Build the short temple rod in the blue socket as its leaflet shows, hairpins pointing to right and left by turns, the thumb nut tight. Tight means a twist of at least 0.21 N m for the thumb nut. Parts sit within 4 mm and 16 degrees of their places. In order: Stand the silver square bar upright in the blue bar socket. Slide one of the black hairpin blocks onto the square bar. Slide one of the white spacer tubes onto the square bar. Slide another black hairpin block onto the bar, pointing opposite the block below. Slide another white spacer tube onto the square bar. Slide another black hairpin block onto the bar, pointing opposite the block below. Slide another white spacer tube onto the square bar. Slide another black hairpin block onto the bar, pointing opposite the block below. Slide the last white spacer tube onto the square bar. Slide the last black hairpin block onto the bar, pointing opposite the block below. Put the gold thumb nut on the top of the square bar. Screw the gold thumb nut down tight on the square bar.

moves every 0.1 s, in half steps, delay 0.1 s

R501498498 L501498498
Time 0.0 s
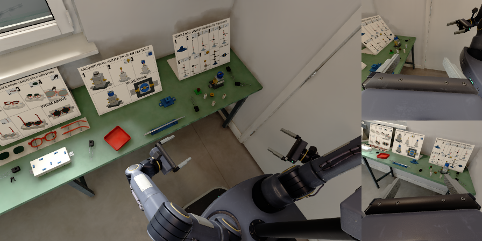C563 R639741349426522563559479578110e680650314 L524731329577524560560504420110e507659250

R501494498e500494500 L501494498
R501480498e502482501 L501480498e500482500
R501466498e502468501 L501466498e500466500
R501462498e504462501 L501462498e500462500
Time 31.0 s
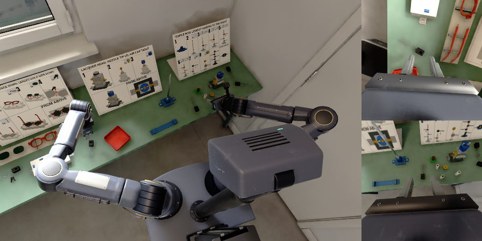C563 R566749405468574559588500548042e652677342 L397779353480597483443503582038e411701287

L402492428486498524503e500484474
L400492427485498522500e500488474
L400492427485498522500e500490478
L404494429484500524500e501490481
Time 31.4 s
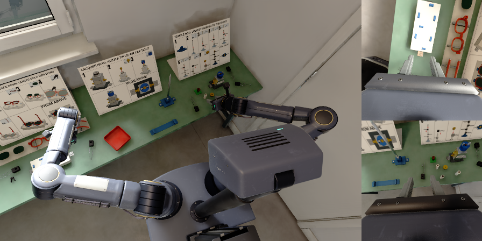C563 R566749405468574559588500548042e652677342 L377778338466590473442502581041e411698282

L401492426486500524500e499496482
L404490429486498524500e498502484
L404490429486498524503
L405492431485498522500
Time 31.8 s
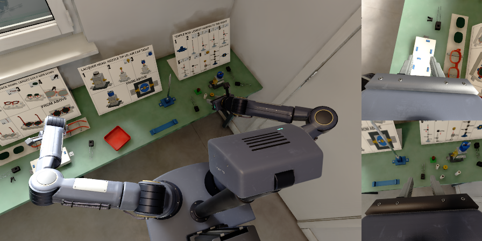C563 R566749405468574559588500548042e652677342 L359777325453581465441501581041e410697278

L413492437487500521500
L430492448489500517500
L452494464493500512500
L477496482497500507500
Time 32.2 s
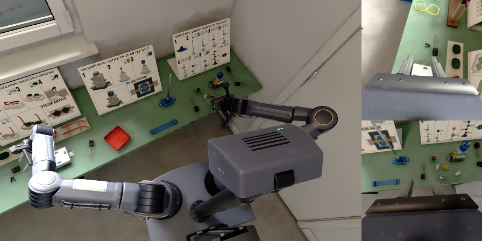C563 R566749405468574559588500548042e652677342 L342776313444571458440501580044e410699277

hold
hold
hold
hold
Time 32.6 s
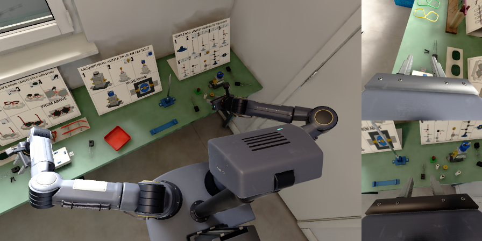C563 R566749405468574559588500548042e652677342 L340775312442570457440500580044e410699277

hold
R503500499
R504500500 L504498501
hold
L503498499
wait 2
B501505498
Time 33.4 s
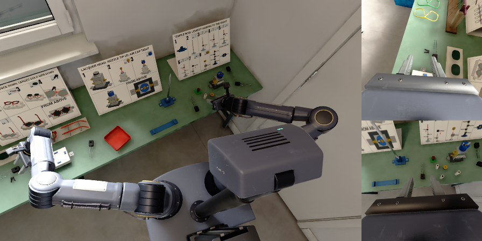C563 R566749405468574559588500548042e652677342 L340776312442570457440500580044e410699277

B504517495
B507530491
B508537489
B507533490
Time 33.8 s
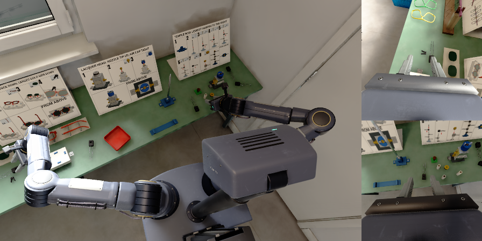C563 R560749404469574559589500546042e643677339 L333775315441569458442500581044e400699279

B504519494
hold
hold
R505500498
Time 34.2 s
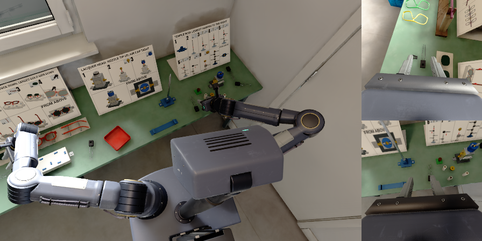C563 R555749403470574560589500545042e639677337 L327775318441570459443500582044e395699280

hold
hold
hold
hold
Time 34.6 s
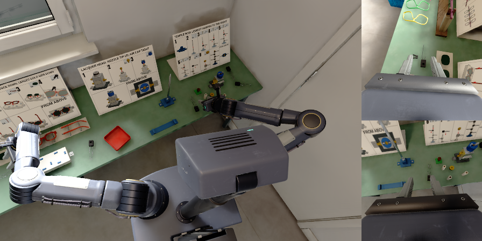C563 R555749403470574560589500545042e639677337 L327776318441570459443500582044e395699280

L499518502
L494544504
L491568507500502500500
L491574507
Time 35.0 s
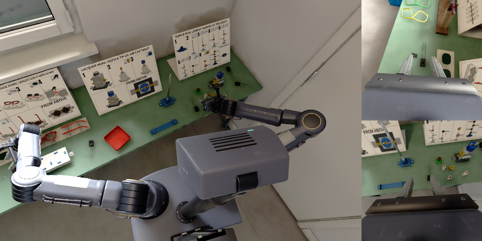C563 R555749403470574560589500545042e639677337 L325784319441570459443500582044e394705283

L493564506500504500500
L496548505
L499524502
hold
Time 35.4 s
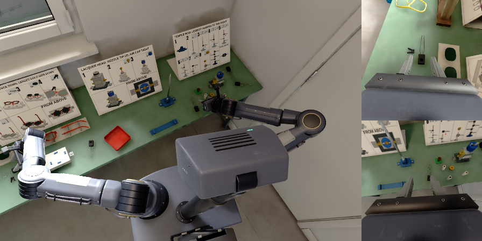C563 R555749403470574560589500545042e639677337 L324794320440570460445500583044e394712286

hold
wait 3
L499496497
hold
L501498498
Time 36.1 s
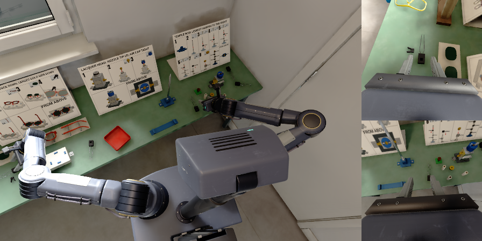C563 R555749403470574560589500545042e639677337 L324794320440570460445500583044e394712286

hold
hold
L492512493
L484528487
L482538486499498502500
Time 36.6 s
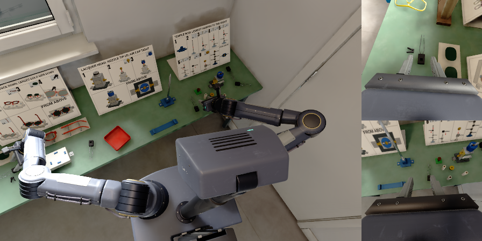C563 R555749403470574560589500545042e639677337 L323796319440570460445500583044e394715286

L487538490
L493532495
L499524497
L502514501
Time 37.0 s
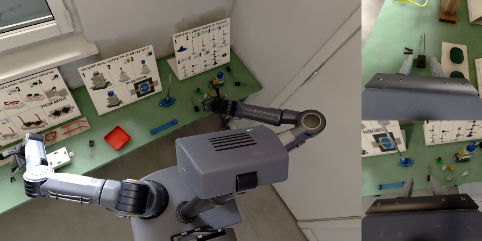C563 R555749403470574560589500545042e639677337 L320804317440569459444500583044e394721288

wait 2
L503498499500500500460
L501498498500500500460
L501498498500500500460
hold
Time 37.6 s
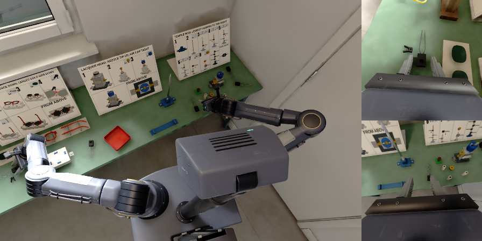C563 R555749403470574560589500545042e639677337 L320805317440569459444500583037e394721288

L503498499502500501463
hold
hold
hold
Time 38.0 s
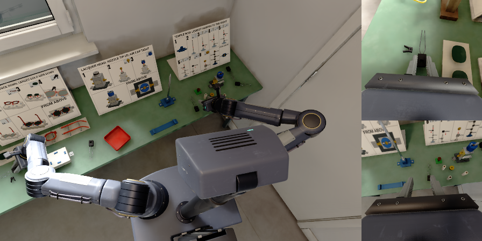C563 R555749403470574560589500545042e639677337 L320805317440569460444499583021e394721288

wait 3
L504474500
L507450503500502500500
L520426510500508500500
L534426518500516500500
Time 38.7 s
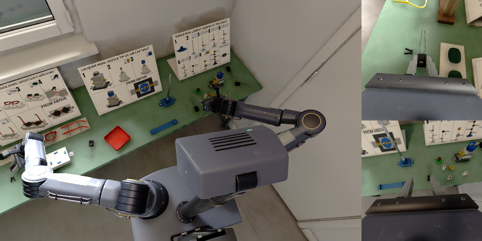C563 R555749403470574560589500545042e639677337 L322797319439569461446499584021e394714286

L551424529500526500500e503424467
L563434536499534497500e507430462
L569438543500538500500e511430468
L573440544500540500500
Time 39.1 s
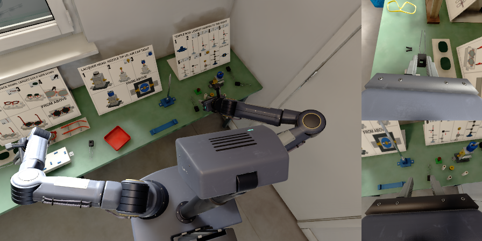C563 R555749403470574560589500545042e639677337 L333783326432569476466500594021e395699278

L571440544500540500500
L573440542500540500500
L573440542500540500500
L572442542501538498500
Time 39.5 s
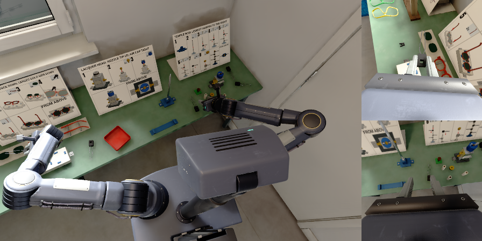C563 R555749403470574560589500545042e639677338 L348771335428569496494499600021e399685274

L571440544501538498500e527444481
L573438544500540500500e529446481
L573440542500540500500e530448484
L573440542500540500500
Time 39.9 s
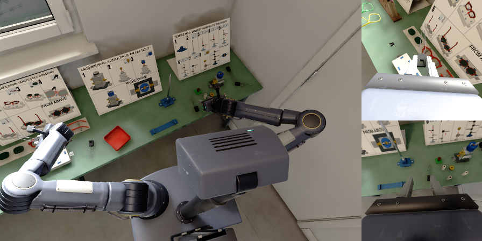C563 R555749403470574560589500545042e639677338 L363759344429569516522500598021e405673271

L575440543500540500500
L577440544500540500500
L576442541500538500500
L576440541500538500500
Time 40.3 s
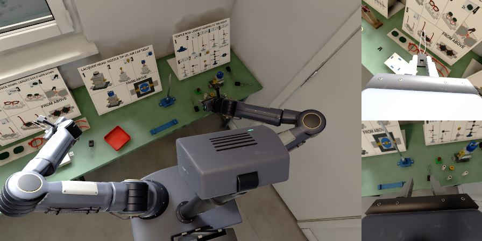C563 R555749403470574560589500545042e639677338 L379747353436569535548500588021e414661269

L576440541501540498500e549454485
L576440541501540498500
L576440541500540500500
L577440540502540501500
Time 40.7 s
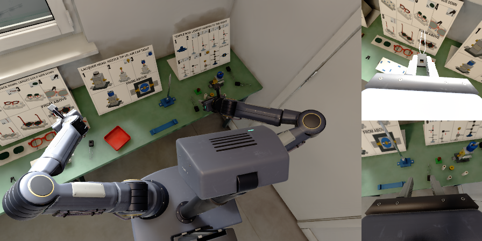C563 R555749403470574560589500545042e639677337 L394734362449569551570500571021e425651266

L579440540502540501500e557460493
L579442540501540498500e551468492
L579448540501538498500e533480494
L581456541500538500500e505498493
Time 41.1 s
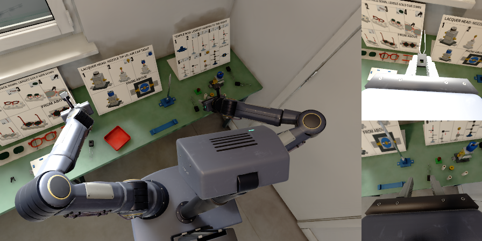C563 R555749403470574560589500545042e639677337 L410723371465569563587499549021e435644265

L585470541500540500500
L587482541500540500500
L591496543502540501500
L596504545500540500500
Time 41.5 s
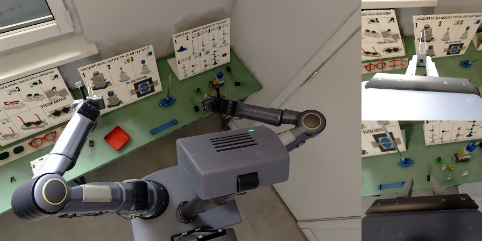C563 R555749403470574560589500545042e639677337 L428719380484569571597500523021e428649267

L595510543501540498500
L597510543501540498500
L595510543500540500500
L595510543500540500500
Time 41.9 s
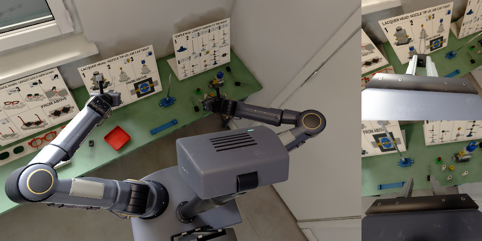C563 R555749403470574560589500545042e639677337 L448721389504569572600499494021e417658278

L596512541500538500500
L596512541502538501500e467558582
L598510541502540501500e473562588
L596510541501540498500
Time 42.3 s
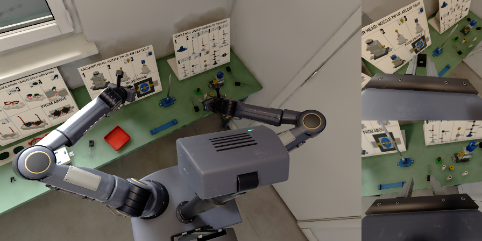C563 R555749403470574560589500545042e639677337 L468724398524569568594500467021e411669294

L596510541501540498500
L593510537500538500500
L595510538500540500500
L593510537500538500500
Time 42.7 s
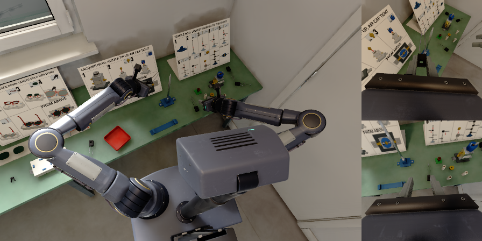C563 R555749403470574560589500545042e639677337 L487726407542569559582500442021e411681313

L595510538501540498500
L591510537503538499500
L589510536502538501500
L583508534502534501500
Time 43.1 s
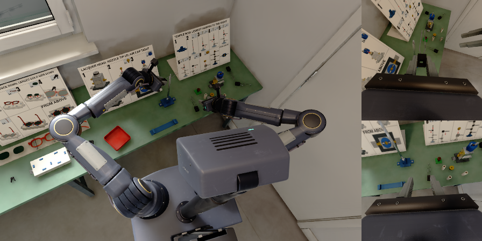C563 R555749403470574560589500545042e639677337 L506729415557569545562500422021e420694332

L564506524500526500500
L542504515501518498500
L521500506501510498500
hold
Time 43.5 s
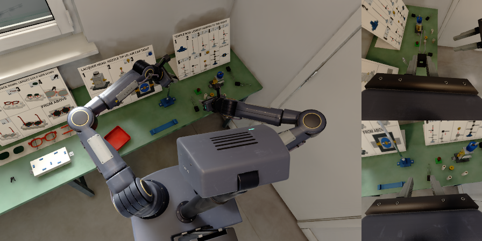C563 R556750403470574560589500545042e639677337 L517730420563569536550499413021e428700340

hold
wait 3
L497498497
hold
L497498497
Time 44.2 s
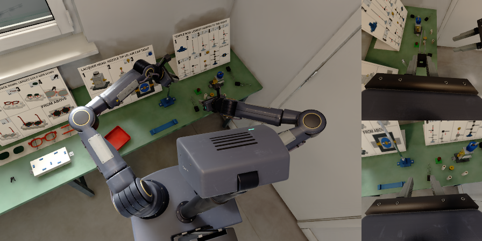C563 R556749403470574560589500545042e639677337 L516730420563568536550499413021e427700340

hold
hold
L492502514
L487504533
L481506546
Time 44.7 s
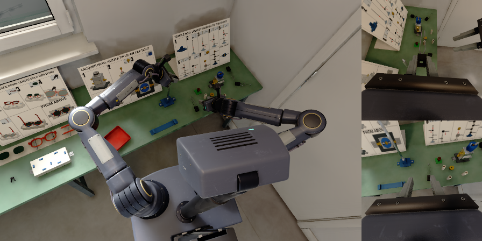C563 R556749403470574560589500545042e639677337 L515731422563569536550499413021e429701342

L482506549502500501500
L484510541
L488512530
L491516516500500500500
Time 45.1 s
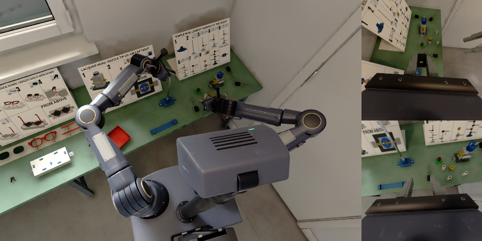C563 R556750403470574560589500545042e639677337 L512733432563569536550500413021e433704345

L496514505
L499508497
hold
hold
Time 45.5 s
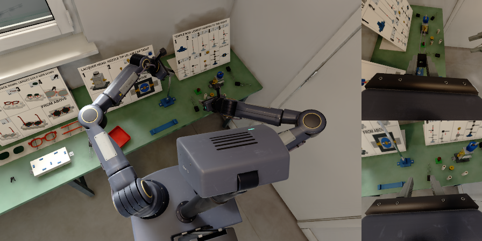C563 R556749403470574560589500545042e639677337 L511735433563569536550499413021e433706346

hold
L499514497
L499528497
L499544497
L499552497
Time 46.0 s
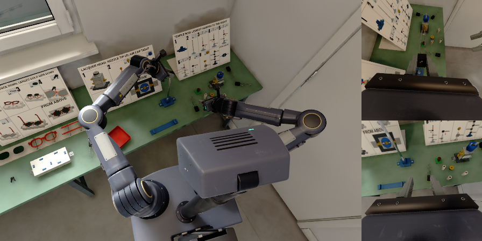C563 R556750403470574560589500545042e639677337 L512739433563569536550499413021e433708346

L499568497
L499578497
L499590497
L499590497
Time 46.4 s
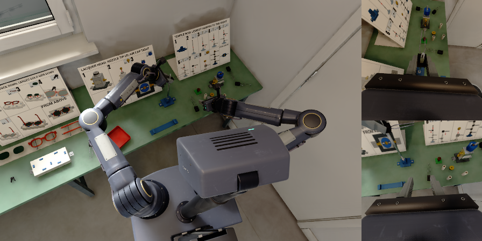C563 R556749403470574560589500545042e639677337 L511756433563569536550499413021e432717346

L499590497
L497588497
L498588499
L499588497
